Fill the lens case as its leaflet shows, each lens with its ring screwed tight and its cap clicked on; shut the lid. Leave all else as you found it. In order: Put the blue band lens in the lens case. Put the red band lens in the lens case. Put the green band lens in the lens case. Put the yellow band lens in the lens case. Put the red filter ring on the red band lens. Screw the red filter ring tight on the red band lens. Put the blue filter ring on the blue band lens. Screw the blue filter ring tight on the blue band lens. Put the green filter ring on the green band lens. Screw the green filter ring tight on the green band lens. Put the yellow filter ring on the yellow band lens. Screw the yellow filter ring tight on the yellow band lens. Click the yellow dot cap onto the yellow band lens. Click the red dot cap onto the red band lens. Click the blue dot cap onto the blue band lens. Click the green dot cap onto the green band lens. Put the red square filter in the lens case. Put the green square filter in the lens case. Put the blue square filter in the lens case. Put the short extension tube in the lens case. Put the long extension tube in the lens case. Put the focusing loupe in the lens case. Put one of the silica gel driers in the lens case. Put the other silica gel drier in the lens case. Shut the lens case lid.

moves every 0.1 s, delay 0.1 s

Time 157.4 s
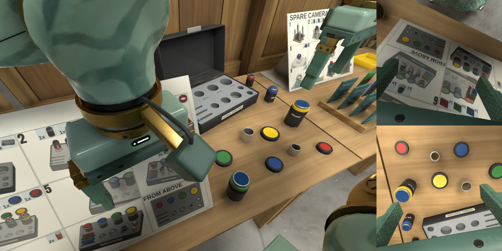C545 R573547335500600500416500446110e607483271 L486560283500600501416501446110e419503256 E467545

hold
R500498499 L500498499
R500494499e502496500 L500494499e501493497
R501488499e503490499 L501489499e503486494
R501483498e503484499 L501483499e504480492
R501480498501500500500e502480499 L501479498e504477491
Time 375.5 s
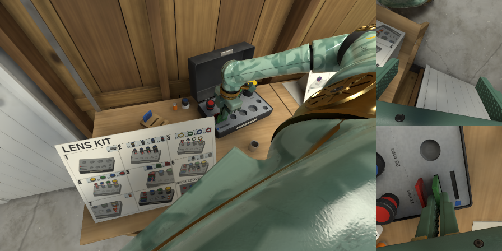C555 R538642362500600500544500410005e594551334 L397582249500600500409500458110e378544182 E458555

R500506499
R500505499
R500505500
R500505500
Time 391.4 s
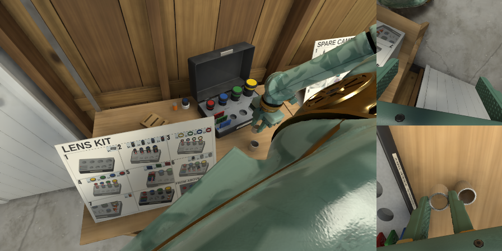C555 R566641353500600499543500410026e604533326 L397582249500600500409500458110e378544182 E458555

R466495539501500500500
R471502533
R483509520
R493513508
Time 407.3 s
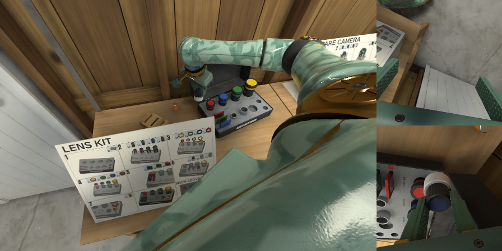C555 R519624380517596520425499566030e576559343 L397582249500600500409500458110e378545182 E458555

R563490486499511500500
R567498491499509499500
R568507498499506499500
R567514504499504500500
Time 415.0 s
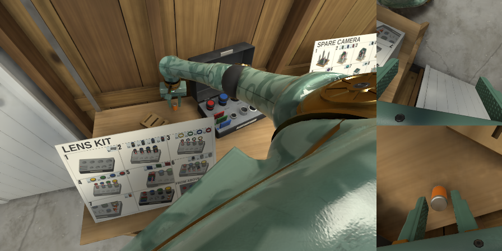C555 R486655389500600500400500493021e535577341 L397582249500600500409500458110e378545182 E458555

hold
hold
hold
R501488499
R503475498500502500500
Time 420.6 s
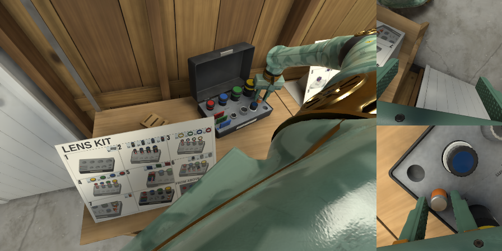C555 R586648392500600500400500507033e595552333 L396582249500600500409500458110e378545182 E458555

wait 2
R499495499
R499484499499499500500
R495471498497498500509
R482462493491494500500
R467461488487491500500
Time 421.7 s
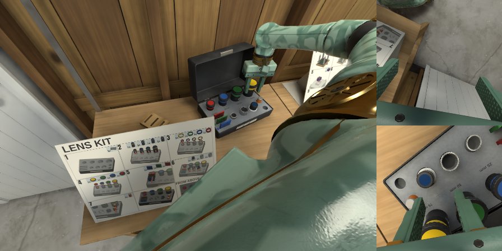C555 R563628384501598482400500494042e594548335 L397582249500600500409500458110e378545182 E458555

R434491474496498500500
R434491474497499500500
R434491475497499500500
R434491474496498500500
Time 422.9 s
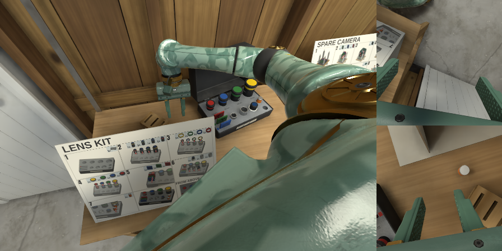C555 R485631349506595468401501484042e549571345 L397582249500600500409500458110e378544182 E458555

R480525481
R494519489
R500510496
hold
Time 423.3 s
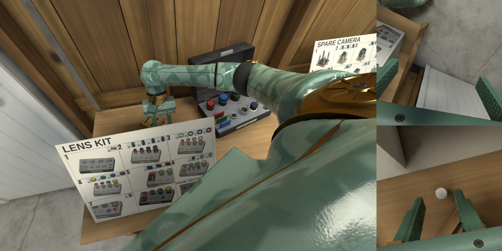C555 R478640342507594466402500481042e543577342 L397582249500600500409500458110e378545182 E458555

hold
R500510501
R500520502
R500526499
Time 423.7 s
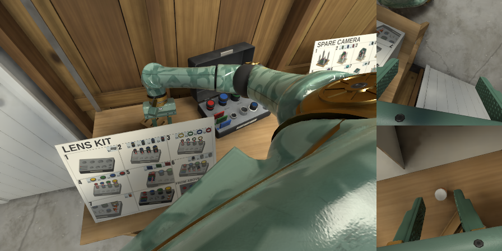C555 R478644342506594466402500481042e542578341 L397582249500600500409500458110e378545182 E458555

R500524496
R501519495
R501513496
hold
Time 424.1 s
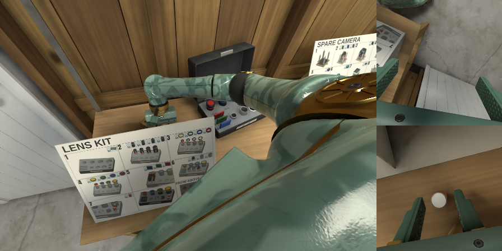C555 R478653341506594466402500481042e541582338 L397582249500600500409500458110e378545182 E458555

R500502499
hold
R500500500500500500460
R501499500500500500460
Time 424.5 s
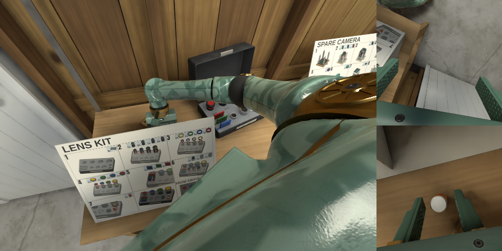C555 R478654341506594466402500481030e541582338 L397582249500600500409500458110e378545182 E458555

R501499500500500500470
hold
hold
hold
R501488500
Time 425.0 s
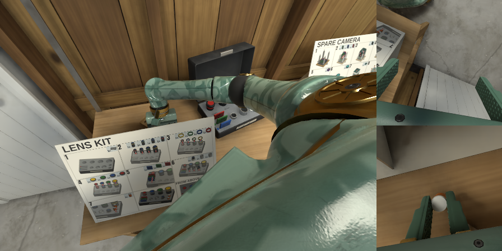C555 R478654341506594466402500481021e541582338 L397582249500600500409500458110e378545182 E458555

R503475500500499500500
R515462503500496500500
R529457507500494499500
R543461512499491499500
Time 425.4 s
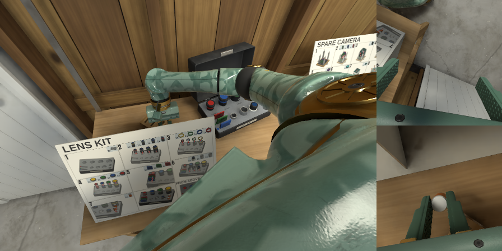C555 R484640342507594468403500477021e549575343 L397582249500600500409500458110e378545182 E458555

R552471515499489499500
R559480518499488499500
R562487519499488499500
R563491521499488499500
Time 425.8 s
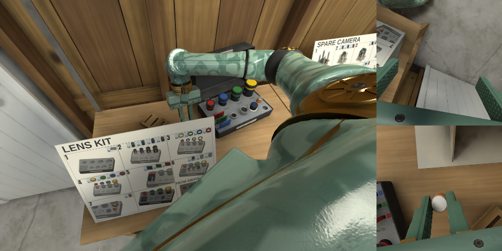C555 R507631349513594469408500461021e567566344 L397582249500600500409500458110e378545182 E458555

R564493522499487499500
R562494521499487500500
R562494520500488500500
R563494521500488499500
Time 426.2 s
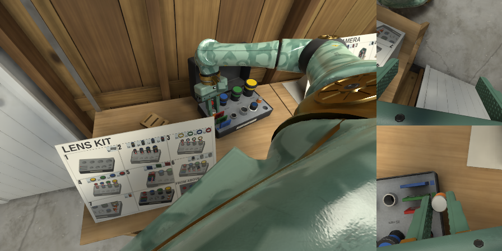C555 R532628358518594471416499445021e584557340 L397582249500600500409500458110e378545182 E458555

R563494521500488499500
R562494522500488499500
R562494522500488500500
R562495522500488500500
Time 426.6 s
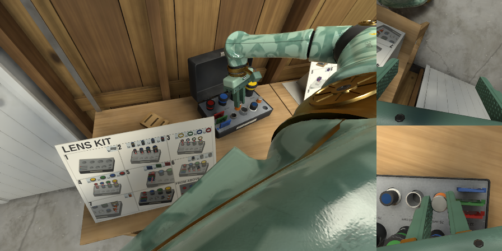C555 R558626367523594474427499432021e594547335 L396582249500600500409500458110e378545182 E458555

R562498522501487500500
R560505523501488499500
R556513524500489499500
R545524522500491500500
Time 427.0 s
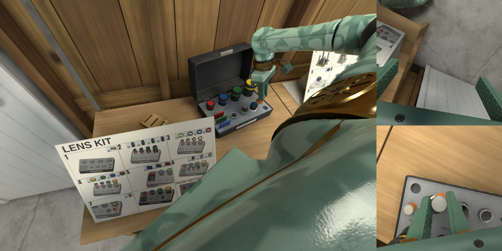C555 R584628377527594478439499420021e598542332 L396582249500600500409500458110e378545182 E458555

R530531517501494500500
R515529510
R505521504
R500512500
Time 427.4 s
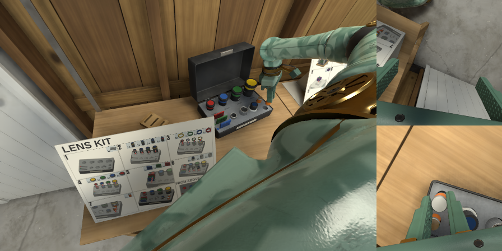C555 R592639381528594480444499417021e596549333 L396582249500600500409500458110e378545182 E458555

hold
hold
hold
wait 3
R499500500
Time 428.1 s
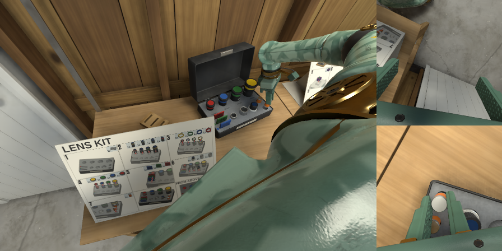C555 R592640381528594481444500417021e595550333 L396582249500600500409500458110e378545182 E458555

hold
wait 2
R500500499
R500503499
R500505499
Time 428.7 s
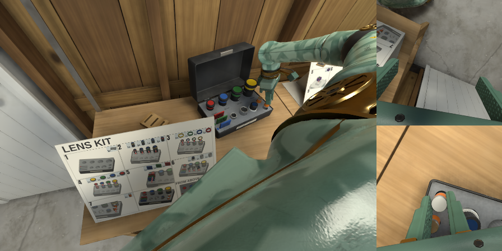C555 R592641381528594481444500417021e595550334 L396582249500600500409500458110e378545182 E458555

R500506499
R500505499
R500505499500499500500
R500505500
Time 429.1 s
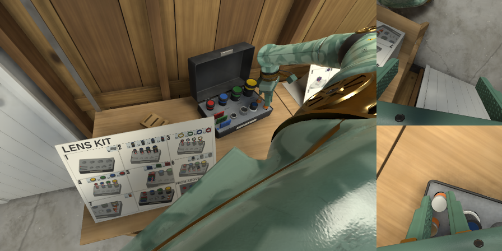C555 R592643381528594481444500417021e594551334 L396582249500600500409500458110e378545182 E458555

R500506500
R500506500
R500505500
R500505500
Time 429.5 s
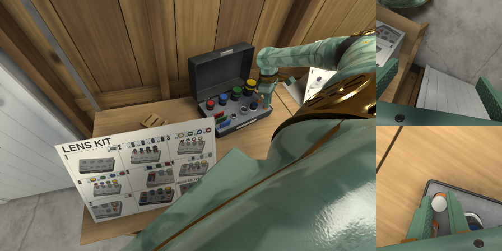C555 R592646381528594481444500417021e593553334 L396582249500600500409500458110e378545182 E458555

R500506500
R500506500
R500504499
R500500500
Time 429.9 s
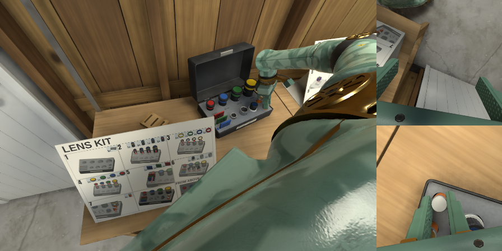C555 R592647381528594481444500417021e593555334 L397582249500600500409500458110e378545182 E458555

hold
hold
hold
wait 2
R500500499500500500515
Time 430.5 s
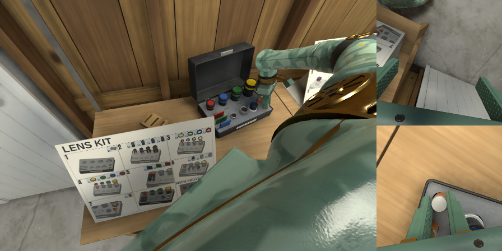C555 R592647381528594481444500417021e593555334 L397582249500600500409500458110e378545182 E458555

R500500499500500500512
hold
hold
R500499500
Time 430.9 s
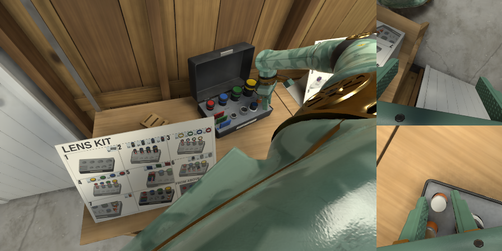C555 R592648381528594481444500417033e593555334 L397582249500600500409500458110e378545182 E458555

R498491502
R494480504500501500507
R484470510502504502500
R474464515503507504509
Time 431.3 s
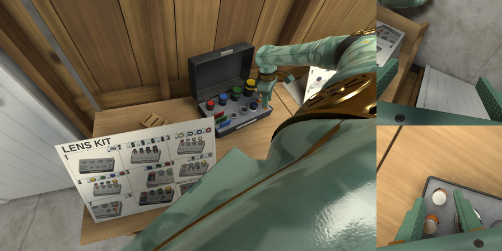C555 R589640383527594481442500418040e594552334 L396582249500600500409500458110e378545182 E458555

R466459521504510505500
R462457523504512506508
R459456524505513506500
R459456525506513506509
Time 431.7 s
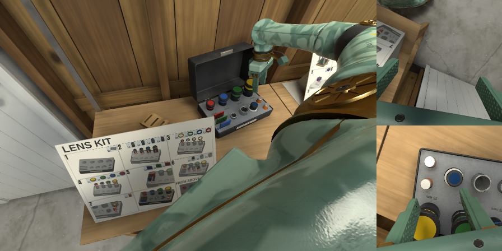C555 R574623392517597484430500428057e591549337 L397582249500600500409500458110e378545182 E458555

R459455525506513506500
R459455525506513506509
R460454526507512505500
R459454526508512505507
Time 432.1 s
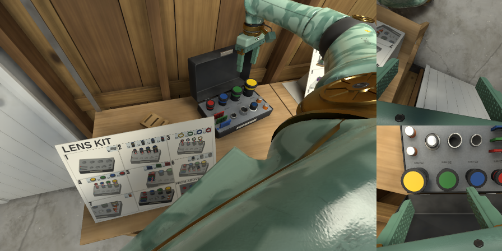C555 R557604403506599491418500442075e583549342 L396582249499600500409500458110e378545182 E458555

R462458524507512504500
R467463521506511504500
R476478516505508503500
R486496509503504501500
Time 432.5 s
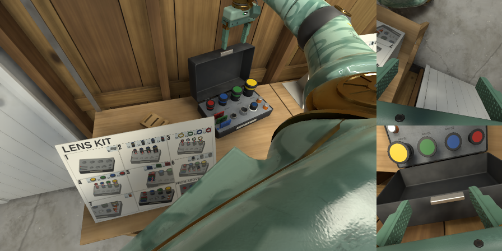C555 R544589412500600499411500455082e573547347 L397582249500600500409500458110e378545182 E458555

R494505504501502500500
hold
hold
hold
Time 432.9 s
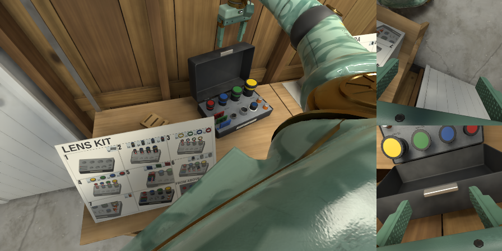C555 R542591413500600500410500457082e571547348 L397582249500600500409500458110e378545182 E458555

hold
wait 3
R499509501
R498518502
R498522502
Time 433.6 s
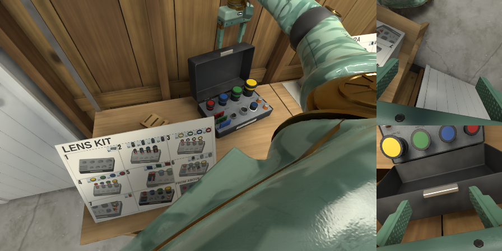C555 R541595413500600500410500457082e570549348 L396582249500600500409500458110e378545182 E458555

R499519501
R499513500
R500508499
hold
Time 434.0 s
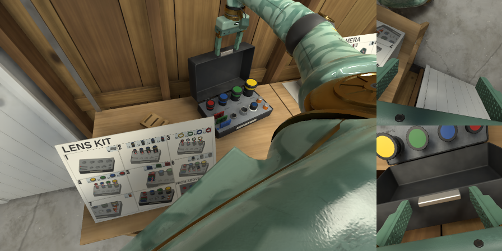C555 R541601414500600500410500457082e570551348 L397582249500600500409500458110e378545182 E458555

R500501500
hold
R500500500501500500460
R501499500501500500460
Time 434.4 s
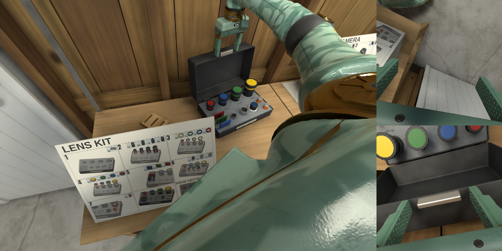C555 R541601414500600500410500457061e570551347 L397582249500600500409500458110e378545182 E458555

R501499499500500500460
R500499499500500501490
R500499499500500501490
R500499499500500501490
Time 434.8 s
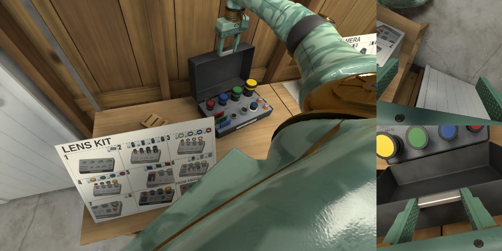C555 R541601414500600501410501457059e570551347 L397582249500600500409500458110e378545182 E458555

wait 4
R505498490
R510497479
R516498466
R520500458498499499500
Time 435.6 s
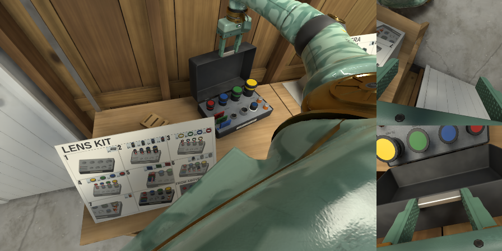C555 R544600409499600502410500457060e582549343 L396582249500600500409500458110e378545182 E458555

R522506454
R521511454
R521516455498500499500
R519520456
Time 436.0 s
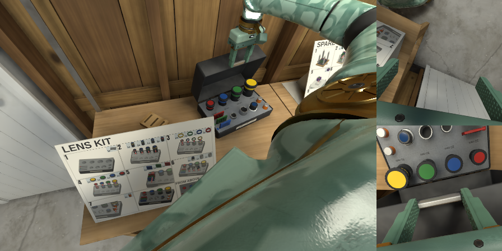C555 R552603391499600502410500456060e598538332 L396582249500600500409500458110e378545182 E458555

R518525458
R516529461
R515533464e509488488
R513536468e506495492
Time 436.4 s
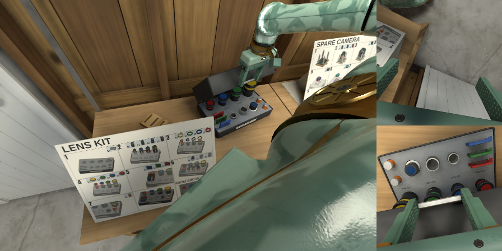C555 R560613375499600502410500456060e605528324 L396582249500600500409500458110e378545182 E458555

R511539471e503502497
R509541474e499505502
R506541479498500499500
R504540483
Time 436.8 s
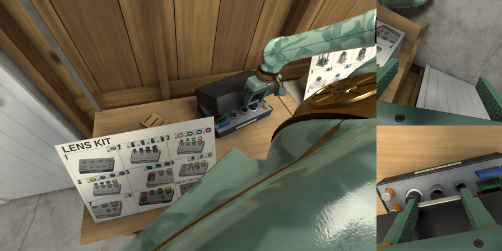C555 R566629364499600502410500456060e605529324 L396581249500600500409500458110e378544182 E458555

R501533488
R500527491
R499519494
R498513495
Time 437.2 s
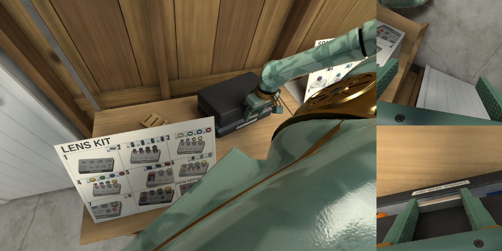C555 R568642360500600502410500456060e604534326 L397581249500600500409500458110e378544182 E458555

R497509496
R497507496
R497505496
R497504496
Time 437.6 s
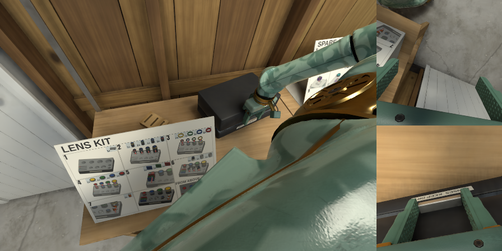C555 R568646360500600502410501456060e603536327 L397581249500600500409500458110e378544182 E458555

R497504496
R497503496
R497503496
R497503496
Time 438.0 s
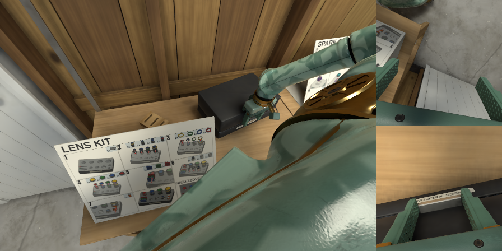C555 R568647359500600502410501456060e603536327 L397581249500600500409500458110e378544182 E458555

R497503496
R497503496
hold
R497502496
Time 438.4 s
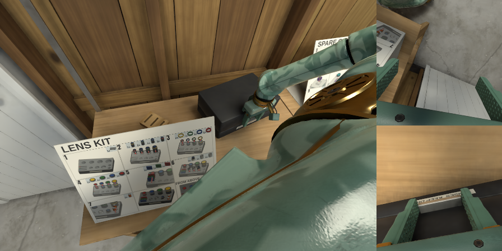C555 R568648359500600502410501456060e603537327 L397581249500600500409500458110e378544182 E458555

hold
hold
R497501497498500500518
R498501497
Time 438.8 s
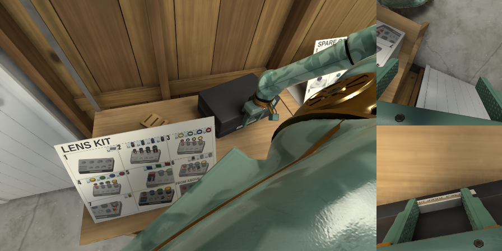C555 R568649359500600500410500456077e602538328 L397581249500600500409500458110e378544182 E458555

hold
R500497502
R501488500
R501476498
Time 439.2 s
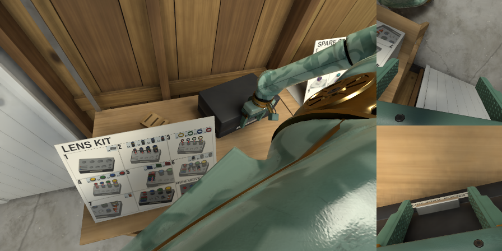C555 R568647359500600500410500457078e603537327 L397581249500600500409500458110e378544182 E458555

R501467496501500500500
R501463496
R500459498
R498456503499499500500e508478485
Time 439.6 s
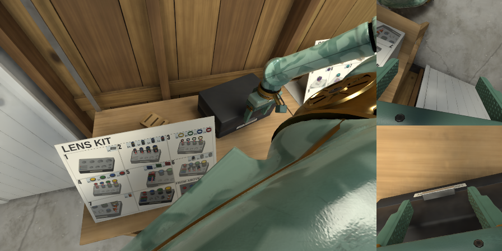C555 R568632358500600501410500457078e606526322 L397581249500600500409500458110e378544182 E458555

R494455515498496500500e505489491
R491458525497495499500
R491469524499499499500
R492480518501504501500
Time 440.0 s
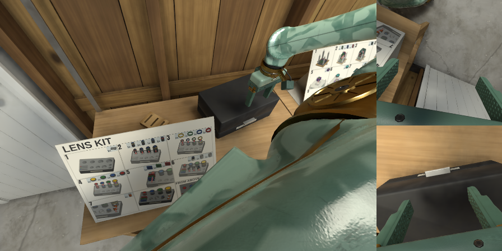C555 R565616365501600499412500453078e607523320 L396582249500600500409500458110e378545182 E458555

R495490510
hold
R500500500500501500500
hold
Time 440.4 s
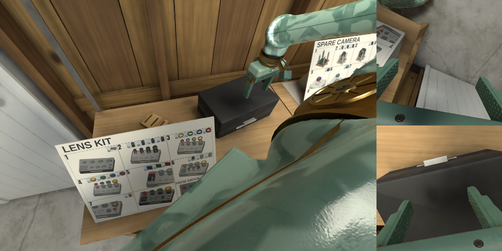C555 R564613368500600500410500456078e607524321 L396582249500600500409500458110e378545182 E458555

hold
hold
hold
hold
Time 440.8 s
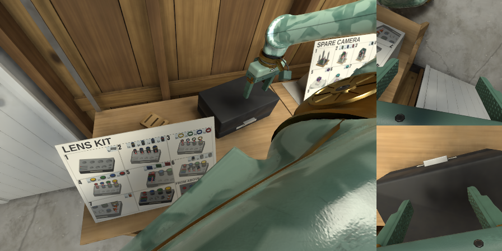C555 R564613368500600500410500457078e607524321 L396582249500600500409500458110e378545182 E458555

hold
hold
hold
hold
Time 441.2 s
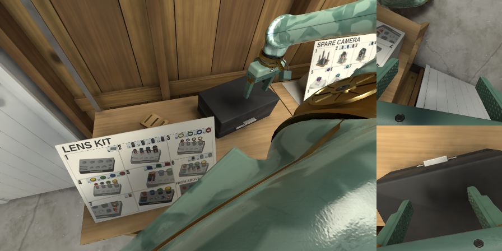C555 R564613368500600500410500457078e607524321 L396582249500600500409500458110e378545182 E458555

done
